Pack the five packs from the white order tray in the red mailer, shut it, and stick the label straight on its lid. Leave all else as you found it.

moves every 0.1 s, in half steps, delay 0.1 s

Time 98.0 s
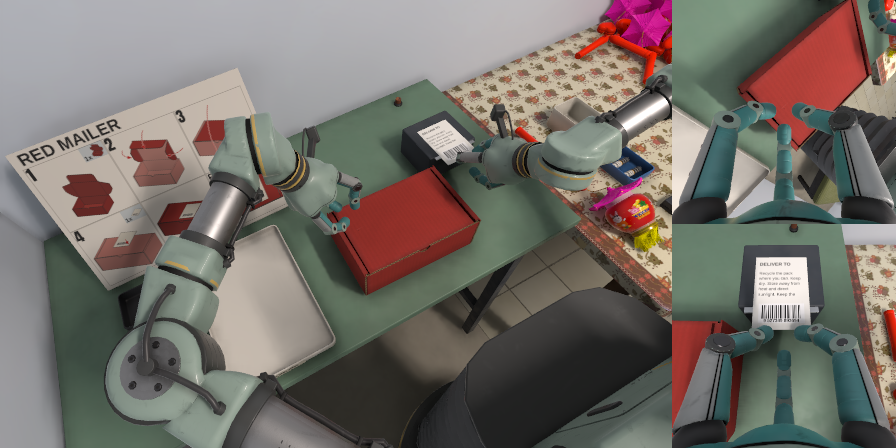C556 R560653391466569564593536510029t500477647i519511647m481511647e643589373 L495639353544588517582453533022t500519647i516490646m484491646e454595274

R485498529t500505500i495497500m504497500
R491498518t500505500i495497500m504497500
R495498509t500505500i495497500m505497500
Rt500505500i495497500m505498500
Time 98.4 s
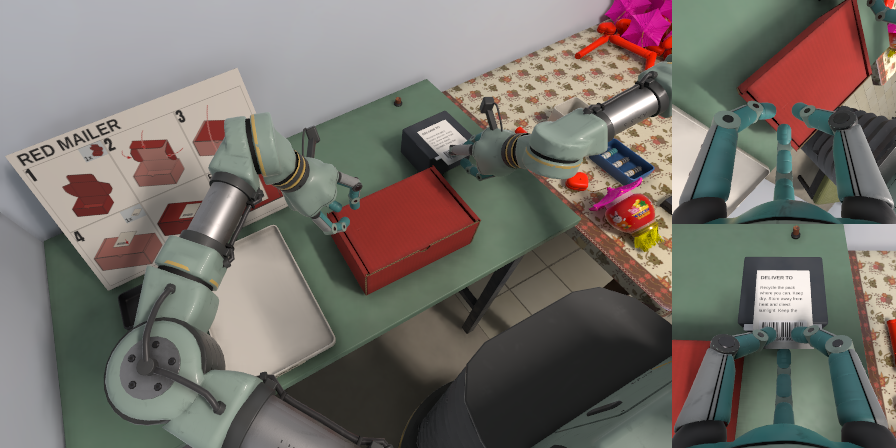C556 R557653396466569564593536511020t500482647i515509647m484509647e642590374 L495639353544588517582453533022t500519647i516490646m484491646e454595274

Rt500505500i495497500m505497500
Rt500505500i494497499m506497499
R499498502t500505500i493497499m502499499
Rt500505500i493497499
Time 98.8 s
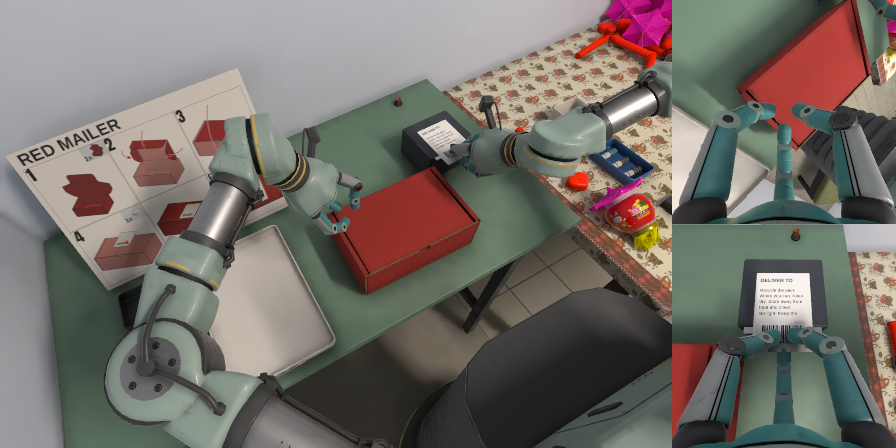C556 R557653397466569564593536511012t500487647i512506648m487507648e642590374 L495639353544588517582453533022t500519647i516490646m484491646e454595274

Rt500505500i495499499
Rt500505500i498500499
Rt500502498i493497496m508496496
Rt500505496i489494493m512493494
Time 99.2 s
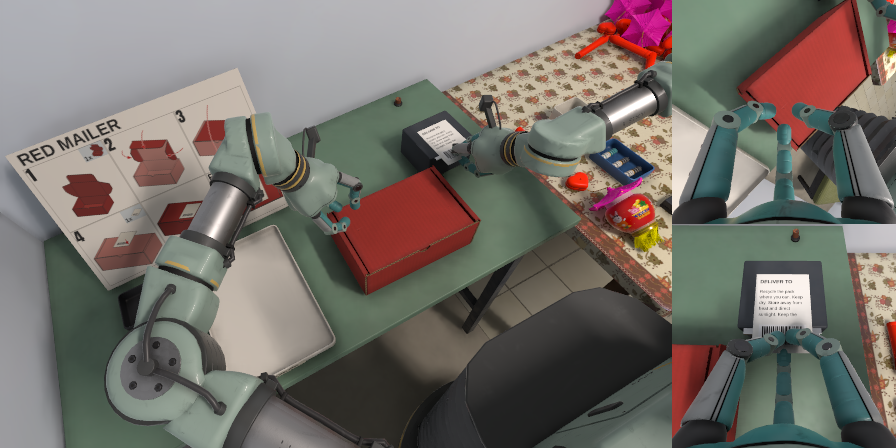C556 R557653397466569564593536511008t500493647i510505648m485508648e642590374 L495639353544588517582453533022t500519647i516490646m484491646e454595274

Rt500507495i487493492m515490492
R501498498
R501494498
R501492498
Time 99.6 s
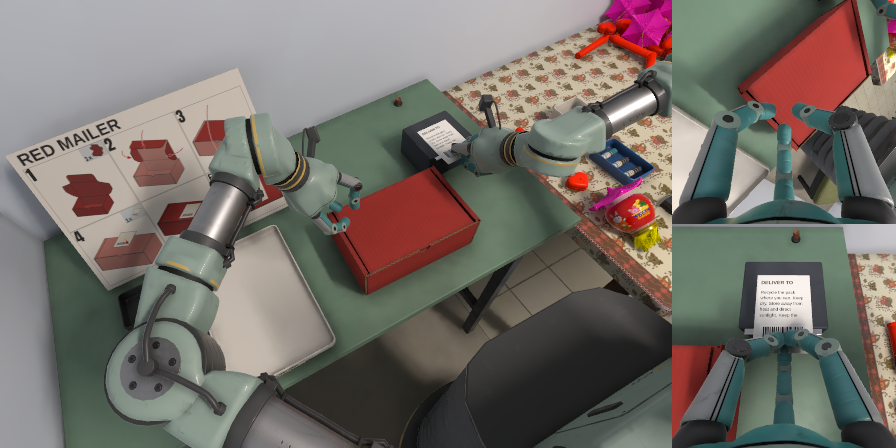C556 R556653397465568564592536511003t500493646i507503646m488508647e642590374 L495639353544588517582453533022t500519647i516490646m484491646e454595274

R501490498
R503492497
R503494497m510494494
hold
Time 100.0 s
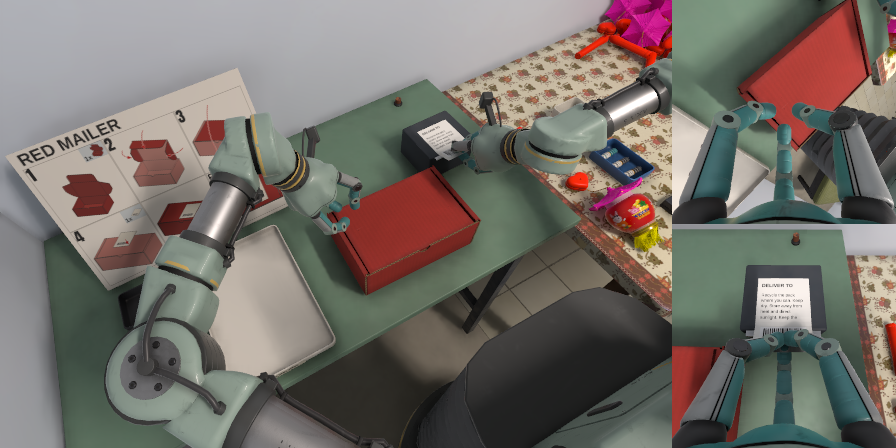C556 R556651397465568564592536511001t500493646i507503646m491506646e642589374 L495639353544588517582453533022t500519647i516490646m484491646e454595274

hold
R503480497
R504460495
R504430495e507456488
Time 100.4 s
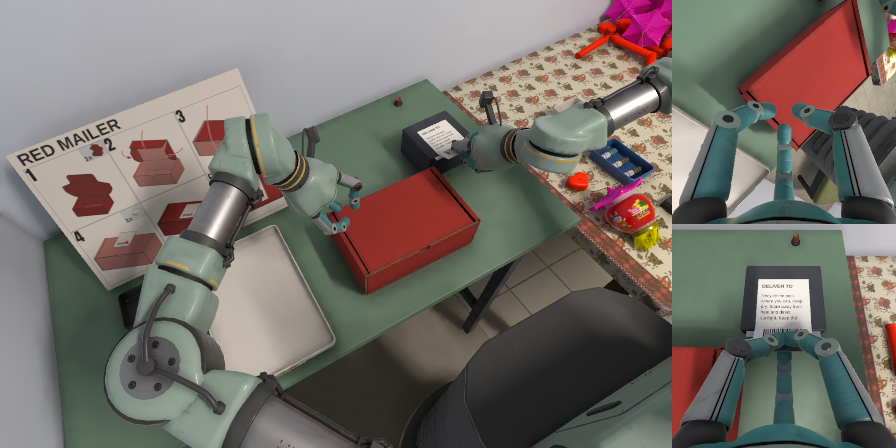C556 R556651397465569564593536511000t500493646i507503646m492505646e642589374 L495639353544588517582453533022t500519647i516490646m484491646e454595274

R502404494e507440482
R500384497t500504498i492496496m504497498
R495378493
R475392467
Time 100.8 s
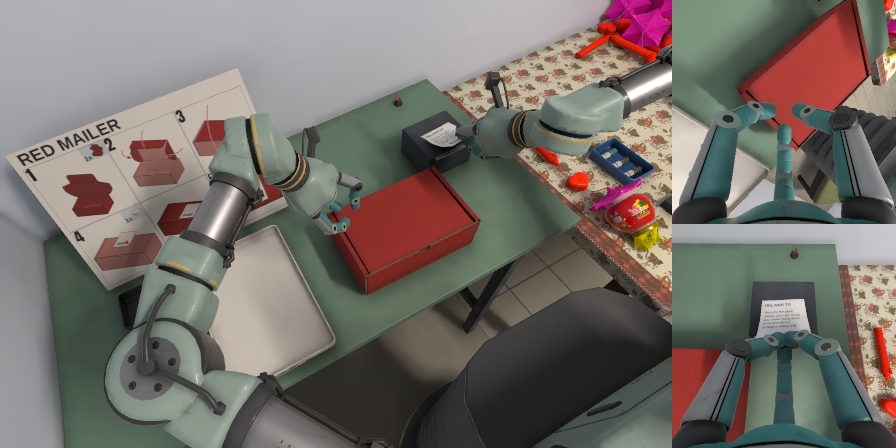C556 R556639397465569564593536511000t500493646i507503646m493505645e644581371 L495639353544588517582453533022t500519647i516490646m484491646e454595274

R449412433498502499500
R422440399
R406462378498502499500
R401482371498504499500
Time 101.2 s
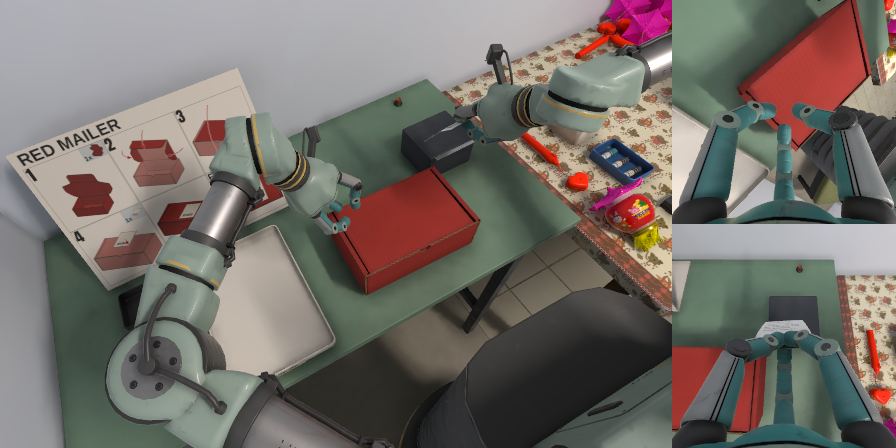C556 R551625390466569564593536511000t500493646i507503646m492505645e638571368 L495639353544588517582453533022t500519647i516490646m484491646e454595274

R402498370
R409510380498502499500
R419518391497502500500
R432520409497502500500
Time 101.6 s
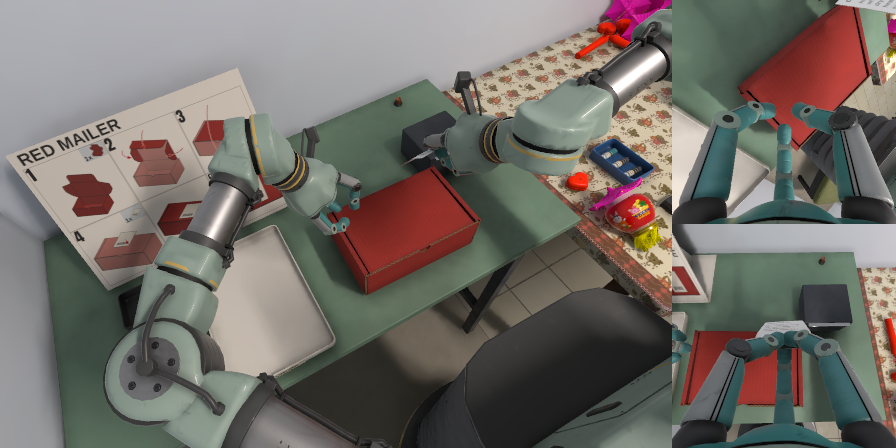C556 R535623371467570564593535509000t500493646i507503646m492505645e616564363 L495639353544588517582453533022t500519647i516490646m484491646e454595274

R445520425
R460516445
R473512460
hold
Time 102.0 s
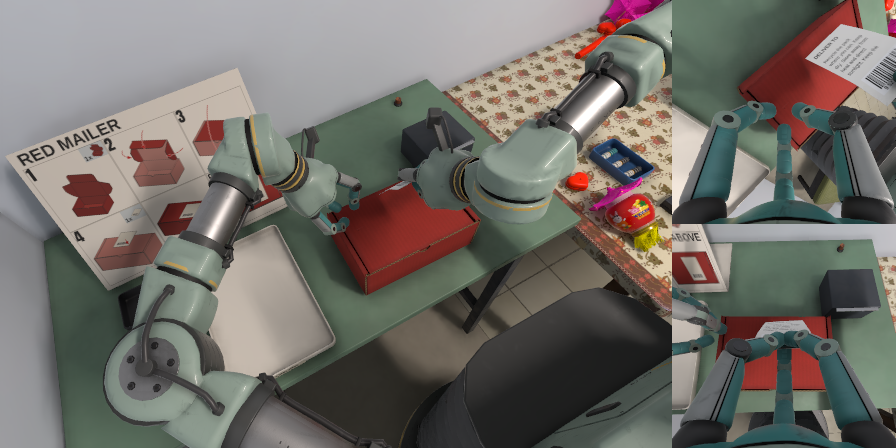C556 R525627358468571563593535508000t500493646i507503646m492505645e600563358 L495639353544588517582452533022t500519647i516490646m484491646e454595274

R494500488
hold
R503498497
hold
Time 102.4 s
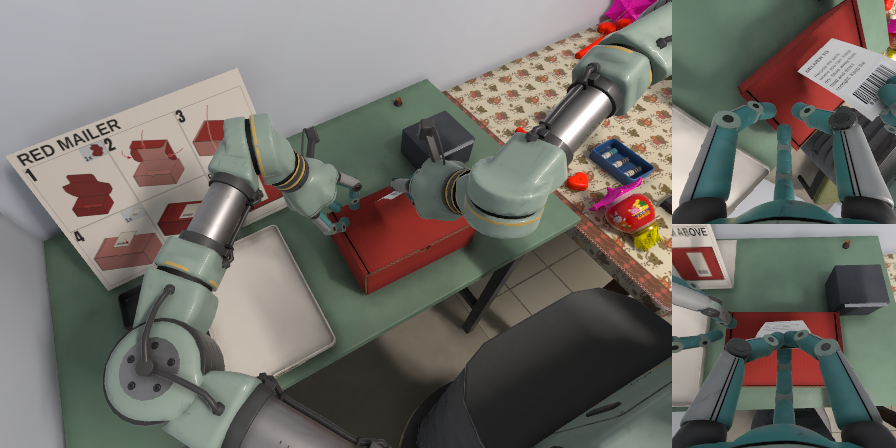C556 R523627355468571563593535508000t500493646i507503646m492505645e597564356 L495639353544588517582452533022t500519647i516490646m484491646e454595274

hold
hold
hold
R504498501
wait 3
